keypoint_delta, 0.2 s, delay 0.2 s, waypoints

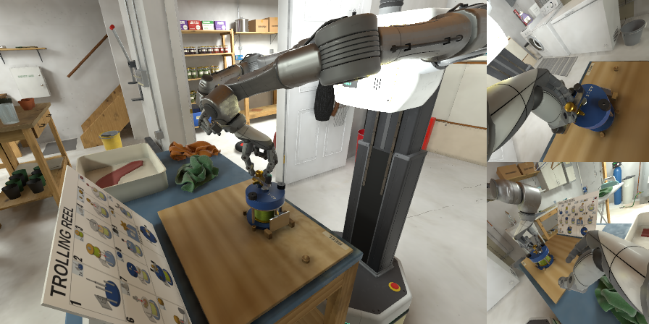R -100 286 909, 68 57 -45, -55 0 -83, 21, tips 14 25 134, 17 77 135, 7 47 80, -11 44 71. L 34 331 626, 0 100 0, -100 0 10, 22, tips 15 -31 134, 25 -69 135, 6 -69 135, -10 -45 61. Base. Camera 498, -2 43 90, 100 4 0

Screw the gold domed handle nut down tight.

R500500500498498496502499504t500500500i499500500m500500500r500500500 L500500498507500467493500537t500501500i500496500m500497500r500501502 B500500500
